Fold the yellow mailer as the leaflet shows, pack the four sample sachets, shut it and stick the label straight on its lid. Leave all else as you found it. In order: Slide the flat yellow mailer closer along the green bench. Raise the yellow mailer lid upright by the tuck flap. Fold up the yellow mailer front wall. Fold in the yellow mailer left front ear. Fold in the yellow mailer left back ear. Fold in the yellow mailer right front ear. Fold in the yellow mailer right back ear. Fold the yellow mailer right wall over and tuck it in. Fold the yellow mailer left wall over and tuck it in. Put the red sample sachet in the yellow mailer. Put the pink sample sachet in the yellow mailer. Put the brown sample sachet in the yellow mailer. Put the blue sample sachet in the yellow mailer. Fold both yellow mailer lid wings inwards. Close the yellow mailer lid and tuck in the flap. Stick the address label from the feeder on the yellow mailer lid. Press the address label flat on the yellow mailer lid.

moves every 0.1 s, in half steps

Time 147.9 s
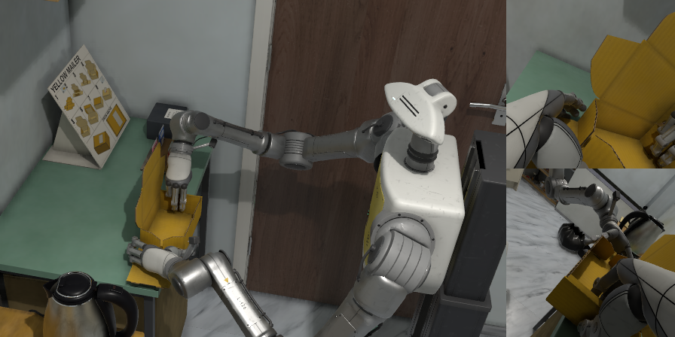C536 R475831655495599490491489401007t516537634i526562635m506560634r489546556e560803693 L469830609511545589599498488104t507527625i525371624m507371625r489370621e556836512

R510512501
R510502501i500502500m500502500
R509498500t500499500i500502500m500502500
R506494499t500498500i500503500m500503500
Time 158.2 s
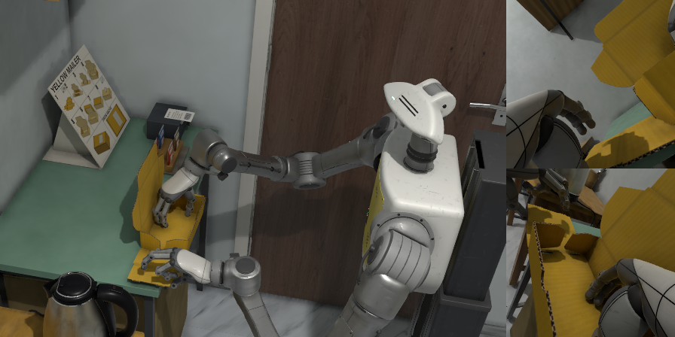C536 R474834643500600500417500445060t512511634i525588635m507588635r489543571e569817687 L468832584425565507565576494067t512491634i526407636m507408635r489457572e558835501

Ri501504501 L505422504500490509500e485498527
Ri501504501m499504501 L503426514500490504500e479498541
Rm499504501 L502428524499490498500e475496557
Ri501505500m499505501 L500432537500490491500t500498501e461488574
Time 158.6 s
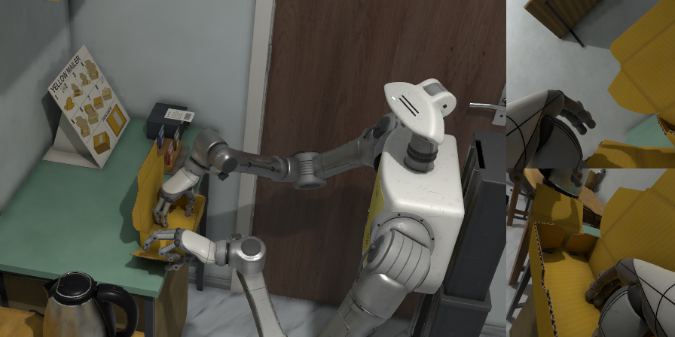C536 R474834643499600500417499445060t512512634i525588636m507589635r489543571e570817687 L468816585421562503562579499069t512493634i526407636m507407635r489456572e554835508

L499438548500490484500t500497501e438472578
Rm500504501 L502448561500490479500e423456579
L503460567501490477500t501496500e435456589
L505476568500492475500e464466595
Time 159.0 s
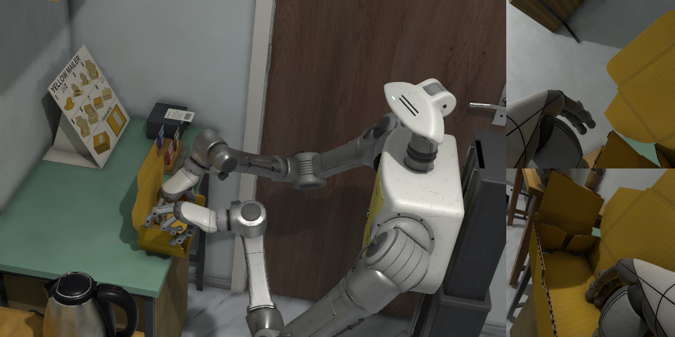C536 R474834644499600500417499445061t512512634i525589635m507590635r489543571e569817687 L469804597430571497571570504068t512491634i526407636m507407635r489456572e542828525

L506490565501494477500e487478592
Ri501505500 L509506557501496477500e499484576
L506520545502500474500
R502524499 L504524520501508470500
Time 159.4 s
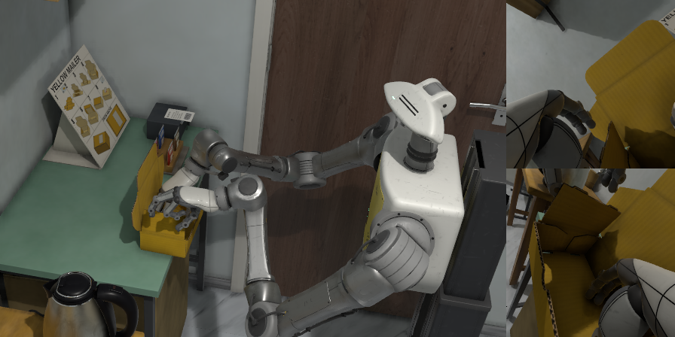C536 R474834644499600500417500445061t512512634i525589635m507590635r489543571e569817687 L471806608444582496582557506066t512489634i526407636m507407635r489456572e540824540

Rm500504502 L502522499500514468500
L500522488501518465500t500502500
Ri502506501 L500520488500520466500t500503500
L502514492499524473500e490498485
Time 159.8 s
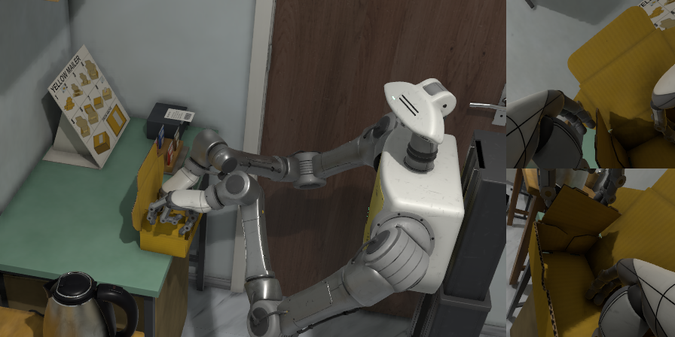C536 R474834644499600500417500445061t512512634i526589635m507589635r489543571e569817687 L472810608465594501593535496065t512488634i526407636m507407635r489456572e541824541

L503510494498530480500t499504500e476492465
Ri501506500 L504504495498534485500e459482443
Rt500500501i501506500 L503502496498538488500t500501500e448472426
L504502498497540490500e445464421
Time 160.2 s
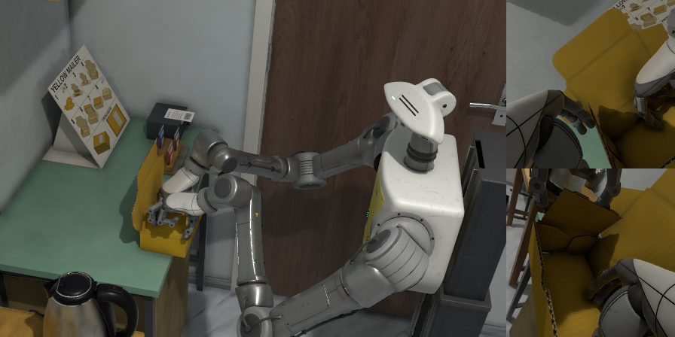C536 R474834644499600500417499445061t512512634i526589636m507590635r489543571e569817687 L474812608476597506593524473069t512492634i525406635m507407635r489456572e534821531

L504502498497540490500t500499500e455468431
Ri501506500 L504502500499538489500i501502500
L504502503499538489500
Rt500500499 L503504505498540492500i501502500
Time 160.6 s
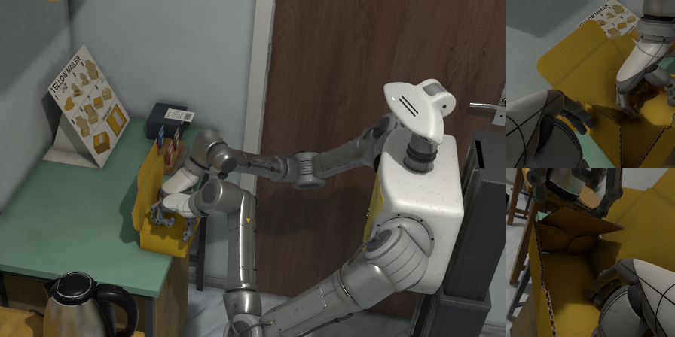C536 R474834644500600500417500445061t512512635i526590636m507589635r489543571e569817687 L475813608485598509584518448068t512491634i525407635m507407635r489456572e527816521

Rm500505501 L500506504497542495500i501502500
L500506504497540495500
Ri500506500 L500506504497540495500i502501500
Ri500505500m500505502 L500504504497540495500
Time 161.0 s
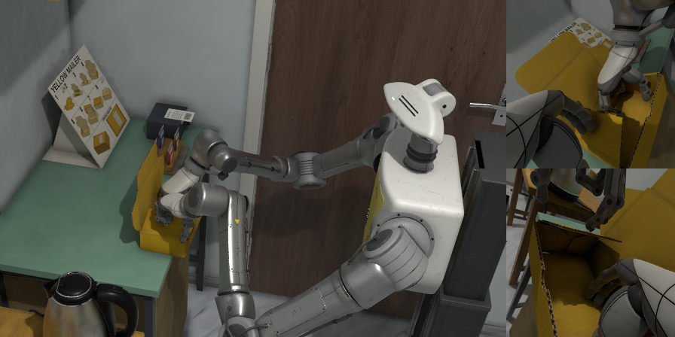C536 R474834644499600500417499445061t512512634i526590636m507589635r489543571e569817687 L476813609490599510569514429067t512491634i525408635m507407635r489456572e524812515

L498504505497540495500
Rm500506502 L497506506495540496500
L496508505495540496500i500499500
Ri500505500 L493508504496538497500
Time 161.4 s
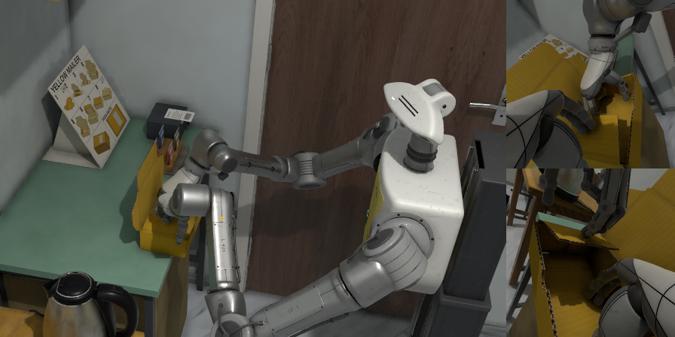C536 R474834644499600500417499444062t512512634i526590635m507589635r489543571e569817687 L475815610496600508543509410067t512491634i526409635m507407635r489456572e519807512

Rt500500501 L490506503496538497500i500499500
L490508503494540497500
L490508503495538498500i500499500
Ri499504500 L492506502497524499500
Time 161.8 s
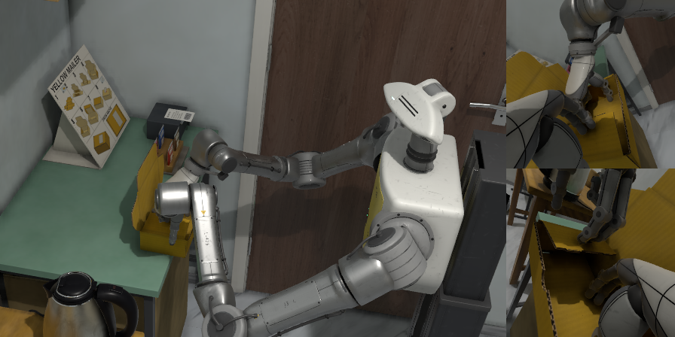C536 R474834644500600500417500444061t512512634i526590635m507589635r489543571e569817687 L474816611499600505517505402067t512491634i526408635m507407635r489456572e515800512

Rm501506502 L496502500499508498500
hold
hold
Rm501507502 L494506501497508499500i500501501m500501500
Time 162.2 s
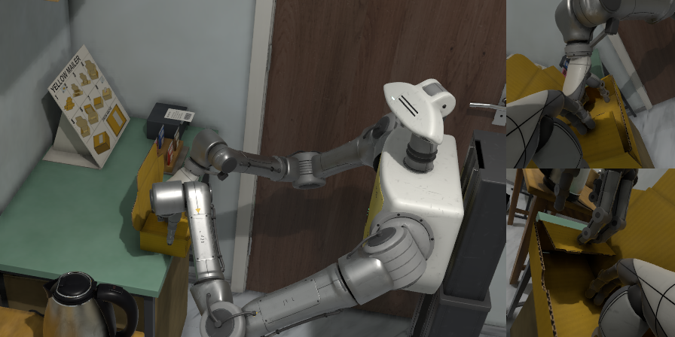C536 R474834644500600501417500444062t512512634i525591635m507589635r489543571e569817687 L473816611500600505513505401067t512491634i526407635m507407635r489456572e514799512

Ri500503500 L488510502496518500500t501497500i500505500m500504500
Ri500502500 L482512505496522500500t501493500i500509500m500508500
L484512504496522500500t502491500i500511500m500510500
Ri500501500 L490518503497520499500t502490500i500511500m500511500
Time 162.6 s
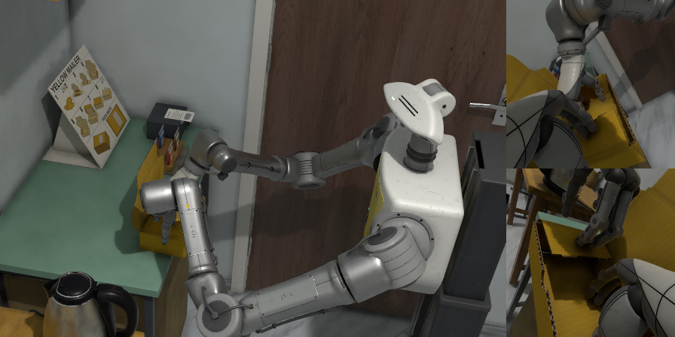C536 R474834644500600501417500445062t512512634i525591635m507589635r489543571e569817687 L471818611500600503501503400057t513486634i526414635m507413635r489456572e511795515

Rt500500499 L496524500500518500500t502490500i500511500m500511500
L499526498502518499500t502490500i500506500m500511500
L499526498502516499500t501491500i500505500m500505500
Ri500500501 L501526497500512500500t500497500i500504500m500506500
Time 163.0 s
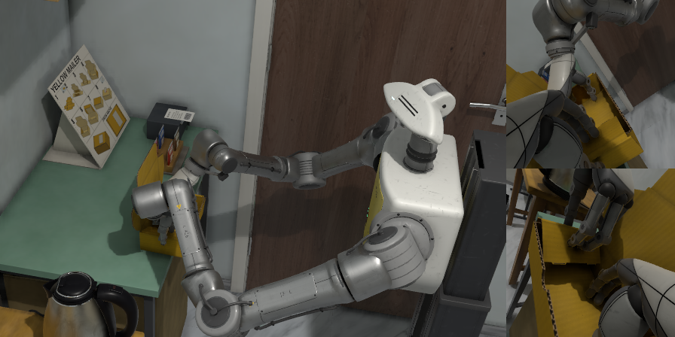C536 R474834644499600500417499445062t512512633i526591635m507589635r489543571e569817687 L470822612501600503486503401032t515473634i526426636m507424636r489456572e511794516

Rm500508502 L501524497500510500500i500501500m500501500
L501522497502510499500t500495499i499503499m500503499r500500499
Rt500500501i500499500 L499520498504510498500t500495499r500500497
L501518497502510499500t500494498i499504499m500504499r500500497
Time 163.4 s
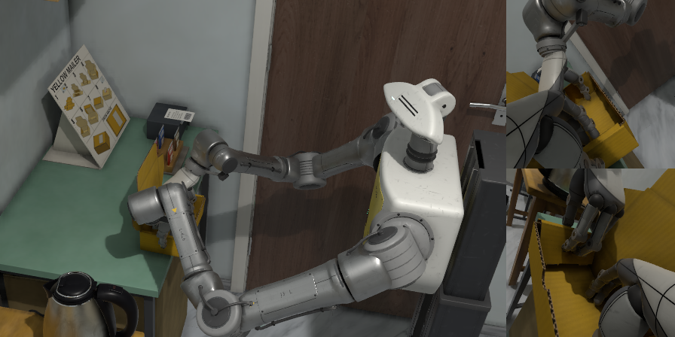C536 R474834644499600500417499445062t512512633i526591636m507589635r489543571e570817687 L470826612501600505479505402025t515469634i525428635m506427635r489456570e511795517

Rt500500501 L498518496500508500500t500496499r500500497
Ri500498500 L499514498t500498500
L499512498500502500500t499497500i500504500m500501500r500500498
Lt499496499i500505500m500502500r500499498
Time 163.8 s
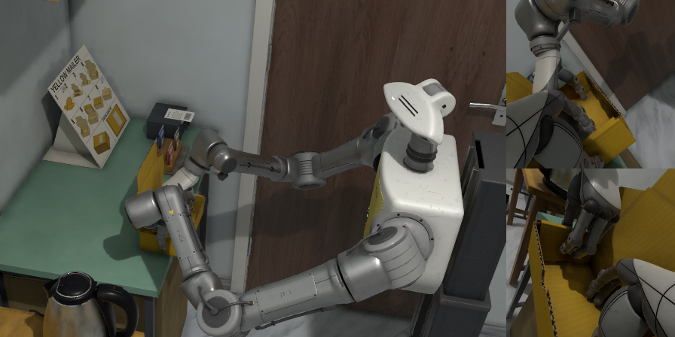C536 R474834643499600500417500445062t512512634i525591635m507589635r489543571e569817687 L470829611501600505475505403021t516467633i525430635m506429634r489456567e512796518

Lt500494498i500505499m500503499r500499498
Ri500497500 Lt500493498i500506499m500504499r500499497
Rm500509502 Lt499495499i500504499m500502500
Lt499498500i500502500m500500501r500499497
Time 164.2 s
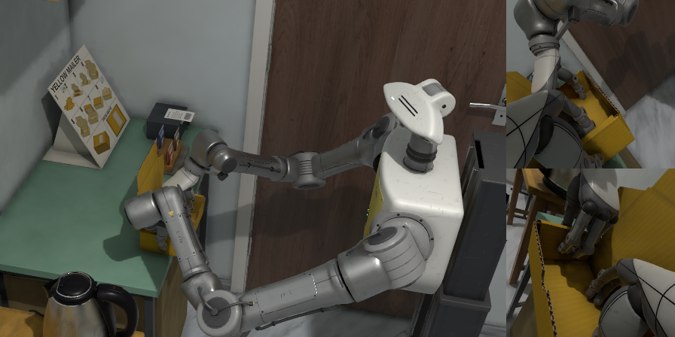C536 R474834643500600501417500445062t512512634i525591635m507589635r489543571e569817687 L470829611502600505475505403016t516465633i526432635m506432634r489455564e512796517

Rt500501500 Lt499499500
Ri500497500 Lt500491498i499506499m500503499r500501500
Rm501510503 L501502497t500487496i499508498m500505498r500501501
Ri500496501 L500502496502500499500t500485496i499509498m500506498
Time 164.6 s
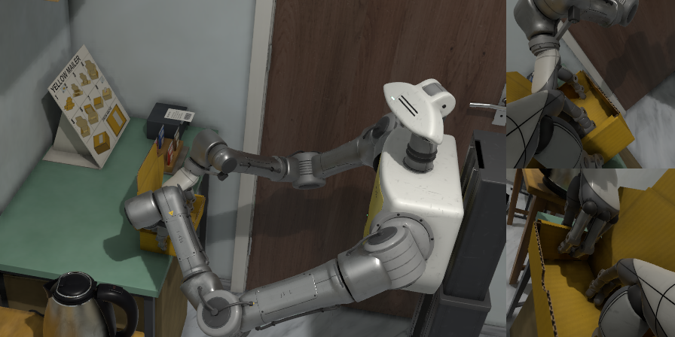C536 R474834643499600501417500445062t512512634i526591635m507589635r489543571e569817687 L470829611501600505475505403015t516464633i526432635m507433634r489455563e512796517

L500500496t500485495i499510497m500507498r500500501
L499500494502500499500t500484495i498511497
Ri500496500 L499500494502500499500t500483494i498513496m499508497
Ri500495500m500511502 L499500494t500482494m499509496
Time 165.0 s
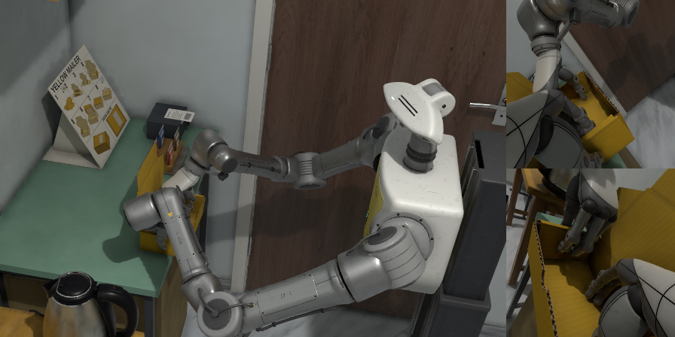C536 R474834644499600500417499445062t512512634i526591636m507589636r489543571e569817687 L470829611502600507475507403013t517462633i526432636m507433635r489455564e512796517

L500500491502500499500t500482493i498514495
L500498491503500501500t500481493i498515495m500510496r500500499
Ri500495499 L498498492504500500500t500481493m500511496
L499498494504500498500t500481492i497516494m500511495r500499499
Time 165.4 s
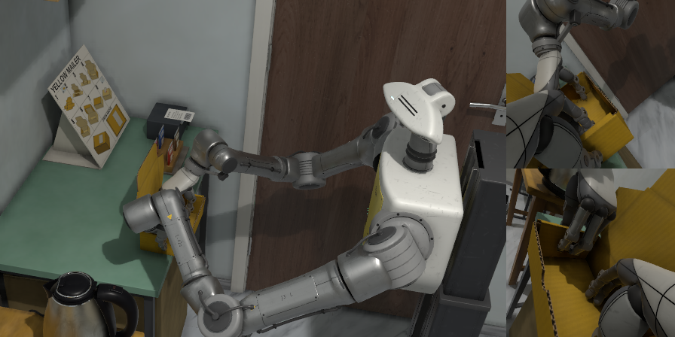C536 R474834644499600500417499445061t512512634i526590636m507589635r489543571e569817687 L470829610502600509475509404010t517460633i526434635m507434634r489455563e513797515

Ri500495499 L499496494504500498500t500481492m499511495
L499496494504500500500t500479492i497516494m499512495
Rt500501500i499500500m500511502 L500494496506500499500t500480492r500500499
Ri500501500 Lt500479491i498515494
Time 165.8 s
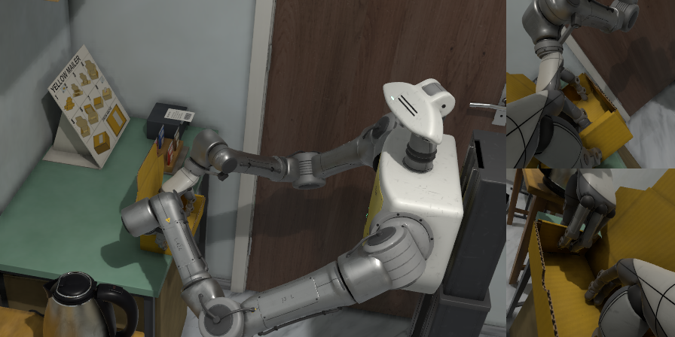C536 R474834644499600501417500445059t512512634i526586635m507589635r489543571e569817687 L470829609503599512475512404004t517457632i525437634m506437633r489454563e513798514

Ri500502501 Lt500478490i498517494m499512494
Ri500503501 Lt500477490i498518494m499513494
Lt500476489i497518493m500514494r500499499
Ri500504500 Lt500474488i496519492m500514493
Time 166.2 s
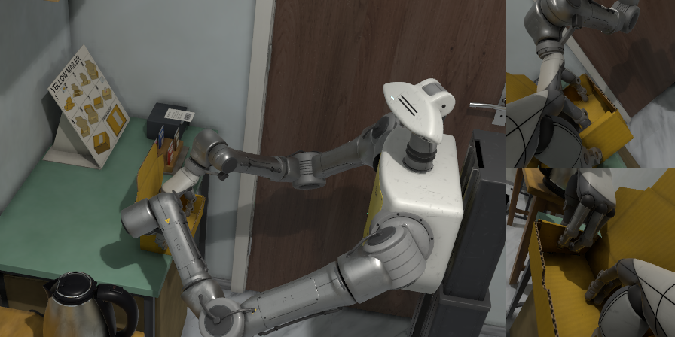C536 R474834644499600500417500445059t512513634i526586635m507590635r489543571e569817687 L470829610504599513475513404003t517457632i526437635m506438634r489454562e513798514

Ri500505500 Lt500473487
Rm499511502 Lt500473487
Ri500506500 L501498497502500499500t498479491i497515494m499511495r500500499
Rt500499500i500506501 L501504497504500500500t497484493i498513495m499508496
L502510499t497487495i498511496m499507497
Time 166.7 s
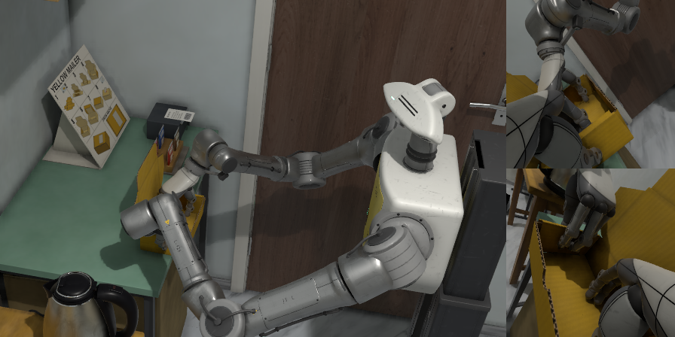C536 R474834644499600501417500444061t512513634i525589635m507590635r489543571e569817687 L470829610503599515475515404004t517457632i526437635m506438634r489454560e514799514

L502514499502500499500t496490496i498510496m500506497
Ri500505500m500510502 L500520500t496491497m500505497
Rm500509502 L500524500t495492498i499509497m500504498
L500528500t495493498i499508497m500503499
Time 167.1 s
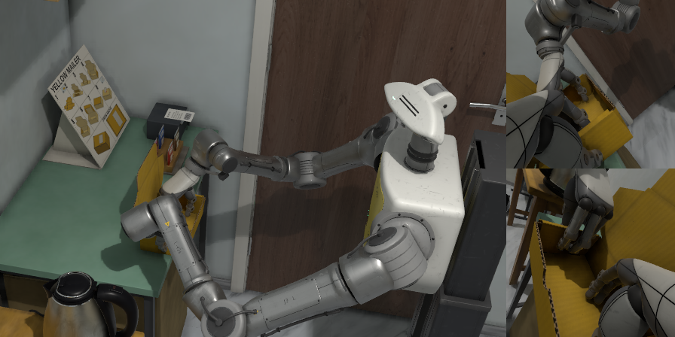C536 R474834644499600500417499444061t512513634i525590635m506591635r489543571e569817687 L470830610503599515475516404005t517459633i525438635m507439633r489453559e514799514

Ri501505500m500508502 L499528498t495492498i499507498m500502500
Rt500498500 L501530497t500490497i499505499
Rm501507502 Lt500490497
Ri500502500 Lt500490497
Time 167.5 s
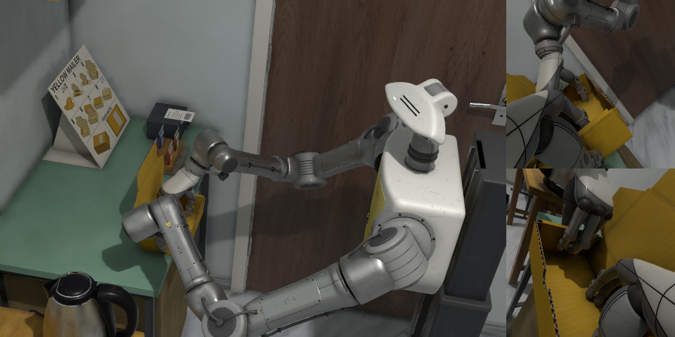C536 R474834644499600501417499444063t512513634i526592635m506591635r489543571e569817687 L470831610502599516475516404005t517460633i525438635m507439634r489453559e514800514

Ri500501500 Lt500491497
L501528497t500491497
Lt500491497
Rt500498501i500500501m501506503 Lt500491497
Lt500491497
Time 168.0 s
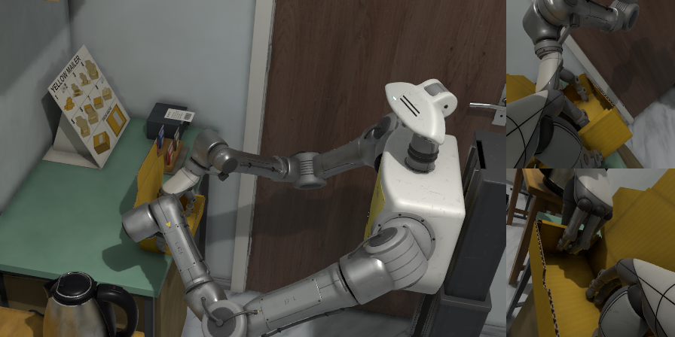C536 R474834644499600501417499445063t512512634i526591636m507591635r489543571e569817687 L470831610502599515475515404005t517460633i525438635m507439634r489453559e514800514

R503502501t500503500i500497500m500499501 L501526497494500497500t501488496i499506497m500503498
R504464500t501507500i500494500m500494500 L500524500486498499500t501487495i499507497m500504498
R504424498t502510500i500490499m500489499e469470506 L501522502478498501500t501487496
R502396499t502511500i500489500m500488499 L503518501473498501500t501488496
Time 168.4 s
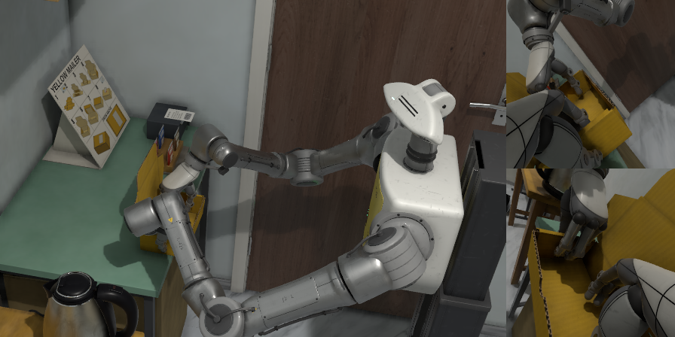C536 R475827644501600501417501445050t513518634i526585636m507585636r489543571e566814688 L469831610500600508475507403004t517459633i526438635m507439633r489453558e513798516

R500404516501506497500t502510500i500489500m500489500 L503516501473500501500t501488496
R495422544500514500500t502510500i500490500m500489500 L503512501474500503500t501488496
R489446572500524500500t500502500i500494500m500495500 L494510501480500502500t501488496
R488468589500530500500t500503500i500495500m500495500 L480510502t501488496
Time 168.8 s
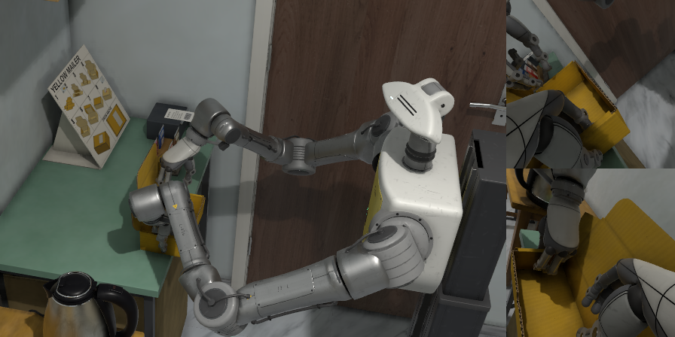C536 R474811652501600501412501453026t515529634i526572636m506572636r489543571e562807692 L469831610498600491475491404005t517459633i526438635m507439633r489453560e510792521

R485484597500532500500t500502499i500498499m500498499 L470508503496500500500t501487496
R483488598500532500500t501509498i499495499m500495498r500500498 L465508503t501487496
R483488601500534500500t501515496i499492498m500493497r500500497 L463508502t501487496
R483488598501534502500t501515496m500493498r500500497 L463508502500498500500t501487495
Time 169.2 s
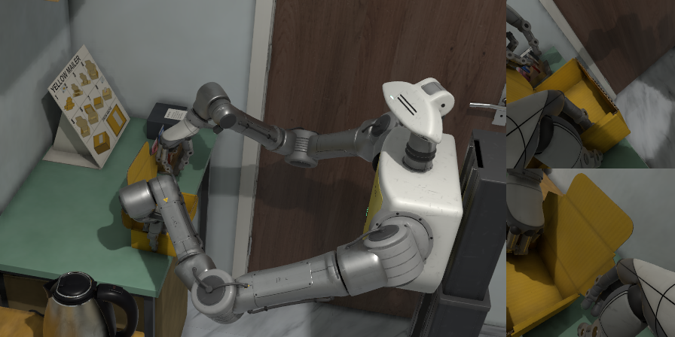C536 R470808672501600500403501474013t517537632i525566635m507566634r489543570e565803698 L462831611498599490475489404005t517459633i526438635m507439633r489453560e508788526

R484488600503534501500t500510498i499495499m500495499r500500497 L463508502t501487495
R483488598503534501500t498489503i501506501m500505502r500500503 L463508502t501487495
R483486598501534502500i501507502m500507503 L470508500t501487495
R482488596501532502500 L484508500t501487495
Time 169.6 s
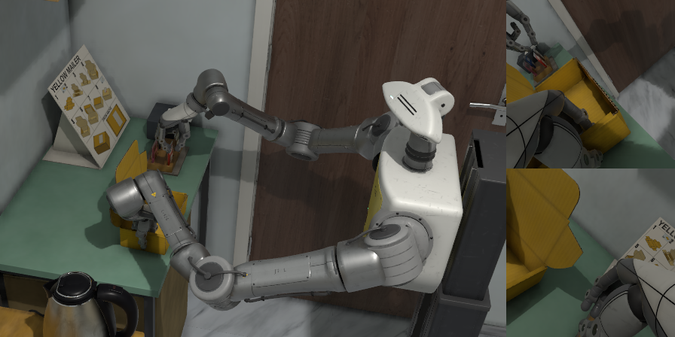C536 R467806693501600499400501498015t516536633i525567635m507567635r489543571e566799702 L455831612498599490475489404005t517460633i526438635m507439633r489453560e507784531

R485500588503530501500 Lt501487495
R488524573503526501500 Lt501487495
R492534548501518502500 Lt501487496i498506498
R496522523 Lt501487496
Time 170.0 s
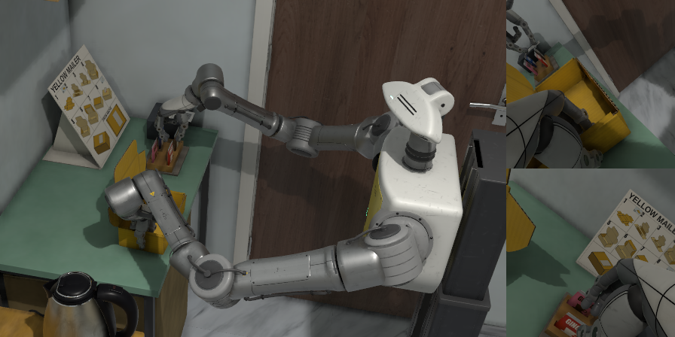C536 R465808708501600499401501515021t516532634i526569636m507569636r489543572e567798703 L455831613498599490475489404005t517460633i526438634m507439633r489453560e507784532

Lt501487496
R500500496503500501500 Lt501487495
Lt501487495
Lt501487495
